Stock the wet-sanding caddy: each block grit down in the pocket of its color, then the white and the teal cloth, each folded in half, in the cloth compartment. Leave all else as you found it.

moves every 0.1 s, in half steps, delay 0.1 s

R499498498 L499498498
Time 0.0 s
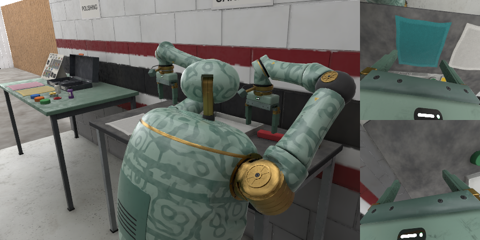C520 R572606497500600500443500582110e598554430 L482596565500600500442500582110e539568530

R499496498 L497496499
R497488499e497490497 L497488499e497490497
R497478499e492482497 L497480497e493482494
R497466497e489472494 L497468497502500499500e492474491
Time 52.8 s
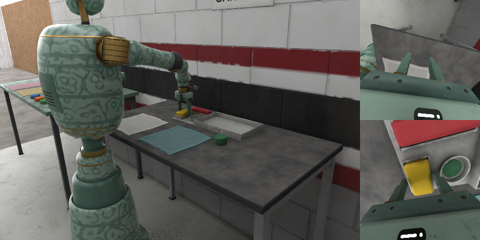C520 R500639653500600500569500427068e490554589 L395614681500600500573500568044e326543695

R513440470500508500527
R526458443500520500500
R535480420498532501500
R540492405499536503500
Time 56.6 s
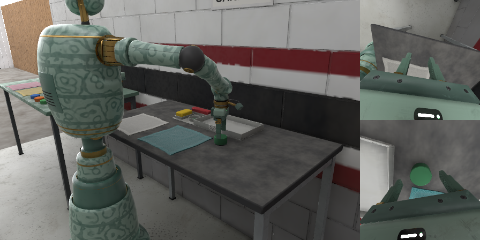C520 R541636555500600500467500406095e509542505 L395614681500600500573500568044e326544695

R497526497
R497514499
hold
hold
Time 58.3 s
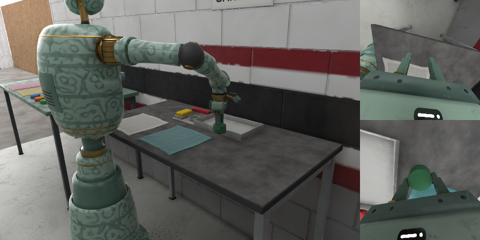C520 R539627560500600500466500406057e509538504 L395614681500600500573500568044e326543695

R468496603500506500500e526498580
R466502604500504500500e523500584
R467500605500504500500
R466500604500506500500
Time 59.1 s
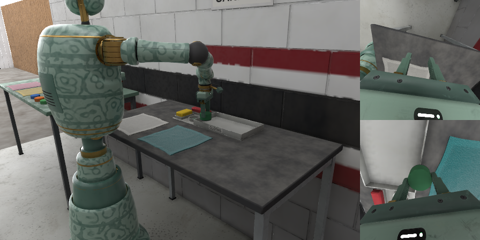C520 R526627603500600500459500409057e515540537 L395614681500600500573500568044e326543695

R466500604500506500500
R467500601502506499500
R467500601503506501500
R468502603
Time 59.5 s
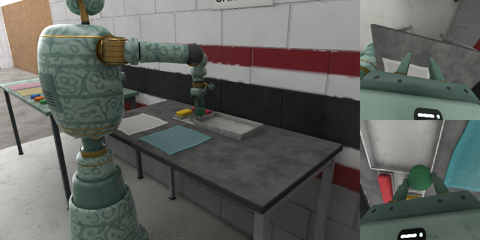C520 R519627625500600499456500410057e511544557 L395614681500600500573500568044e326543695

R469502600502504499500
R471502586
R477502568
R483502553
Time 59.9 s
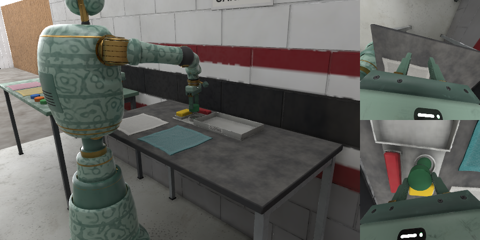C520 R513628644500600500453500412057e502547576 L395614681500600500573500568044e326543695

R489502535500500500500
R495500519
hold
R500498500
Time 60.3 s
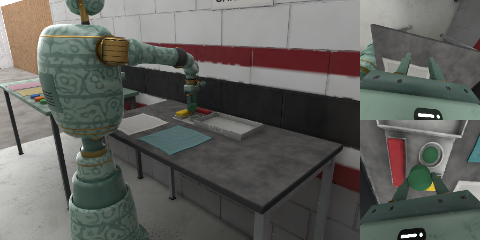C520 R511629651500600500454500411057e495550585 L395614681500600500573500568044e326543695

hold
hold
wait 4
R501498497
hold
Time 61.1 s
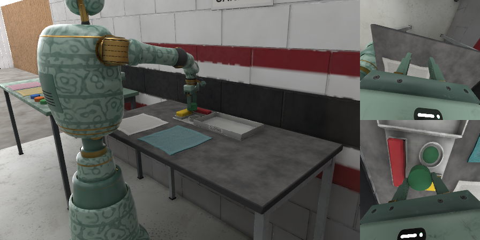C520 R511629651500600500454500411057e495550585 L395614681500600500573500568044e326543695

hold
hold
R502500490497500493500
R506504478494500485500
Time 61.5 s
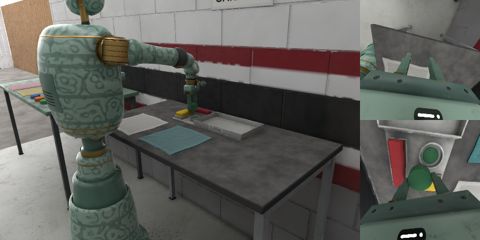C520 R512629650500600500454500411057e495549585 L395614681500600500573500568044e326543695

R508504464488500477500
R510506457486502471500
R509506455485500469500
R510506457486500471500
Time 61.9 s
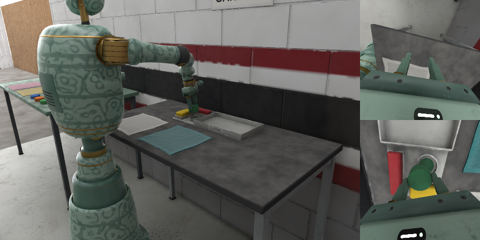C520 R514630643518598492453501412057e497547583 L395614681500600500573500568044e326543695

R505514470487500479500
R497524484493500488500
R496528495496500495500
R497524499
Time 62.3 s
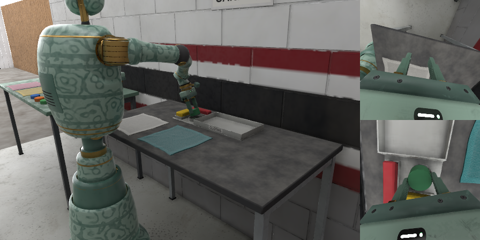C520 R514634638530594485454500411057e497546583 L395614681500600500573500568044e326543695

R496518502501500502500
R496514502505500507500
R500516500510500518500
R505524496515500526500
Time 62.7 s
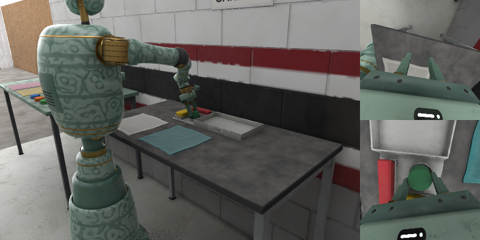C520 R514637638527595486453500412057e496549584 L395614681500600500573500568044e326543695

R507522497511500521500
hold
hold
R502514499
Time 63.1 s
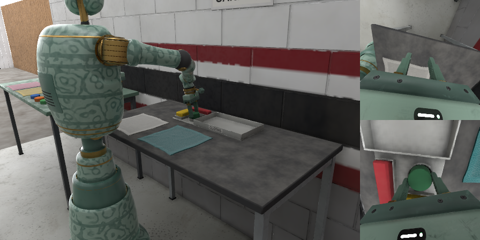C520 R514639638516598492453500412057e499552579 L395614681500600500573500568044e326543695

R502512499
R502502499
R502490499
R500470500
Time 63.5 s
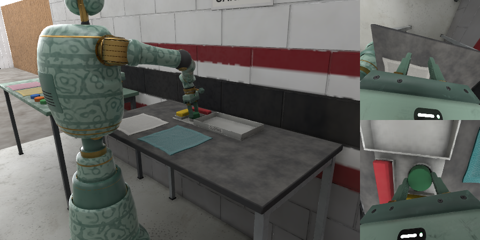C520 R514639638516598492453500412057e499551579 L395614681500600500573500568044e326544695

R500450500
R499446507503500501500
R499456518503500507500
R495474539506500515500
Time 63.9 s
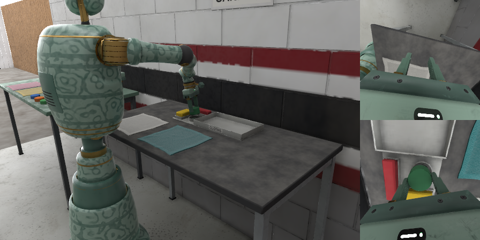C520 R514630639515599493453501412057e501546578 L395614681500600500573500568044e326543695

R492490553510500519500
R491498551510500519500
R495500539508500514500
R497498523505500507500
